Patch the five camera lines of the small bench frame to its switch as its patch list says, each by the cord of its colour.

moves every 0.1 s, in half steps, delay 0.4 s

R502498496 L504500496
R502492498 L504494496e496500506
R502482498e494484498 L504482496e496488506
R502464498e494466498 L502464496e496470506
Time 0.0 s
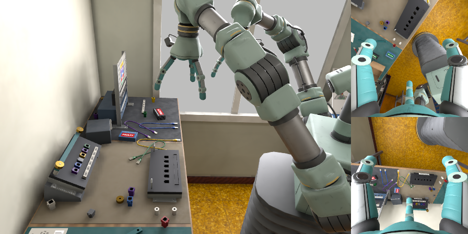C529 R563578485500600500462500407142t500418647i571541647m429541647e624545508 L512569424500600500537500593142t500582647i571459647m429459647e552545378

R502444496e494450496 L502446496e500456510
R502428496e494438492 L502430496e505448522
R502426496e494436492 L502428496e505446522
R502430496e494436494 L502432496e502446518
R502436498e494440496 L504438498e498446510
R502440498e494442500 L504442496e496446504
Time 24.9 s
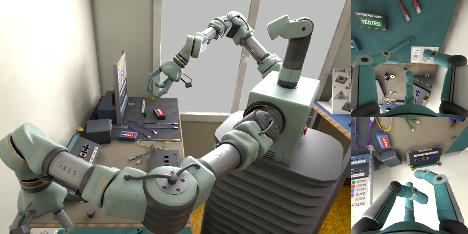C529 R484600481439578486462455420031t500529602i518510647m482510647e569538539 L436633340501600500417501444047t500539641i524486633m476486633e504584326

L501588458t500496500
L502578480t500496500
L502562494500500502500
L504538498
hold
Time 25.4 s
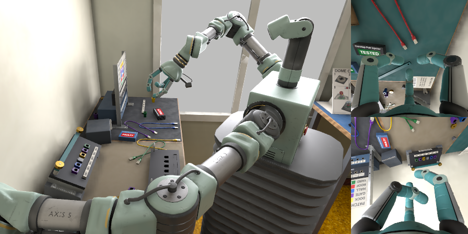C529 R484600481439578486462455420031t500529602i518510647m482510647e569538539 L435647318501600500417501444029t500525633i518489633m482489633e505587325

hold
hold
hold
hold
hold
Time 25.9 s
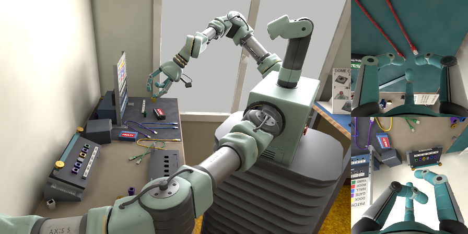C529 R484600481439578486461455420031t500529603i518510647m482510647e569538539 L435659315500600500417500445026t500521633i518489633m482489633e504589326

hold
L504494504
hold
hold
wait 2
L502512500
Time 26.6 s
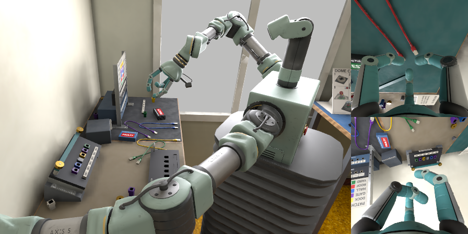C529 R484600481439578486461455420031t500529603i518510647m482510647e569538539 L435660315500600500417500445026t500521633i518489633m482489633e504589325

L498530498
L494552496500498500500
L490564496
L492564496
Re494504498 L494556498e471526531
L500544498
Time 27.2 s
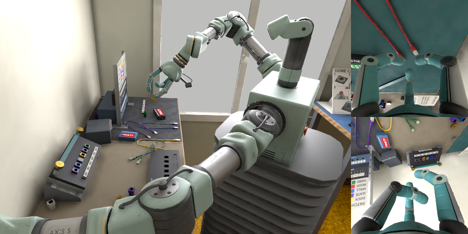C529 R484600481439578486462455420031t500529603i518510647m482510647e569538539 L434661315500600500417500445026t500521633i518489633m482489633e504589326

L502532500
L504520500
L504508502
hold
Li501500500m499500500
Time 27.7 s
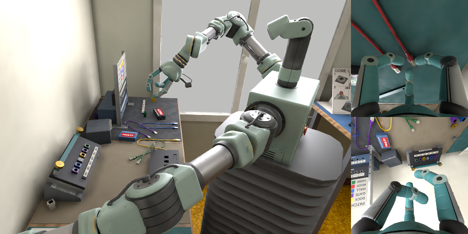C529 R484600481439578486461455420031t500529602i518510647m482510647e569538539 L432673314500600500417500444026t500521633i518489633m482489633e498592331

hold
hold
L504502502t500497501i497502501m503502501
L504506502t500496501
Li497502501m504502501
Lt500496501i496502501m504502501
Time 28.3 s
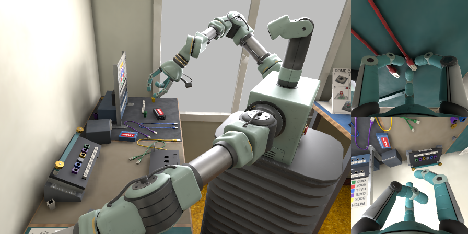C529 R484600481439578486462455420031t500529602i518510647m482510647e568538539 L432676314500600500417500444026t500521632i518490632m482490632e497594332

Lt500502501i496502501m504502501
Lt500500499i499501499m501501499
Lt500498498i496502497m504503497
L504506500t500494497i493504495m507504495
L504502500t500494497
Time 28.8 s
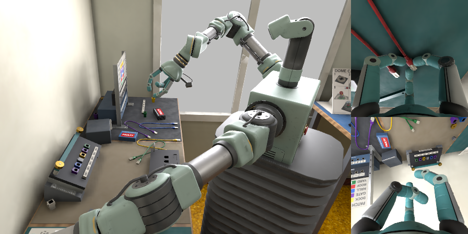C529 R484600482438577486462455420031t500529602i518510647m482510647e568538539 L432676315500600500417500444017t500517632i514492632m486491632e497594333

L506492502t500494498i493505496
L506478502i493506496m505504497
L502456508
L496434514t500496498i495505496m503503498
L485418532t500497498i496505497m502502498
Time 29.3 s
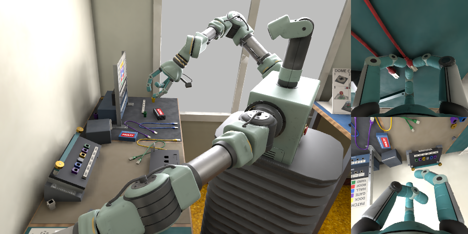C529 R484600481439578486461455420031t500529603i518510647m482510647e568538539 L432676314500600500417500444014t500516630i513492630m489493630e496594333

L475410549m502502499
L475396561
L485384562
L501368560
L513358556t500496498m502503498
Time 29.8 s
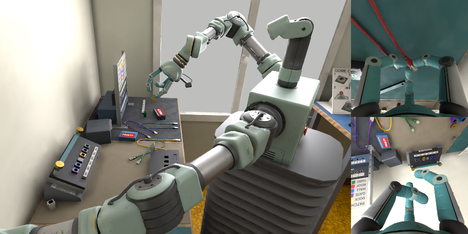C529 R484600481439578486462455420031t500529602i518510647m482510647e569538539 L431667317500600500417500444014t500516631i513492631m489493630e498591331

L521352552t500495498i495506496m503504498
L523350551t500494497i494506495m504504497
L523352555500498500500i494507495
L523356561500496500500e492456514
L524364575502492502500m504504497e490452516
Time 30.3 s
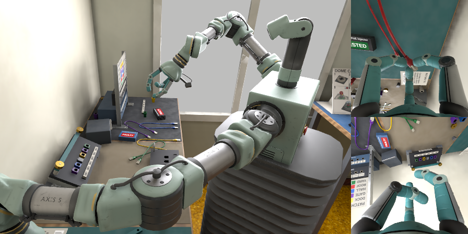C529 R484600481439578486461455420031t500529602i518510647m482510647e569538539 L428645328500600500417500444014t500517631i513493631m489493631e499586330

L524372587504486504500
L526384601508480506500
L525396613510474508500
L527404621512470510500i495506495m503503498
L525408625512468510500t500495498i497505497m500502500
